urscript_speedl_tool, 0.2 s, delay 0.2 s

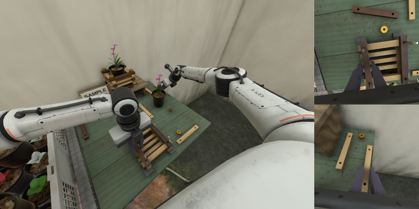R 41 482 699, -38 81 45, 77 1 64, 19. L -85 437 200, 0 100 -1, 77 1 63, 28. Base. Camera 1305, 0 68 73, 100 0 0

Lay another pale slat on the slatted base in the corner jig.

speedl(in_tool([0.105, -0.022, -0.194, 0.10, 0.02, -0.14]), a=5) # right
rq_move(255) # right
speedl(in_tool([0.122, -0.162, -0.074, 0.00, 0.00, 0.00]), a=5) # left
rq_move(199) # left
set_base([0.000, 0.000, 0.00])
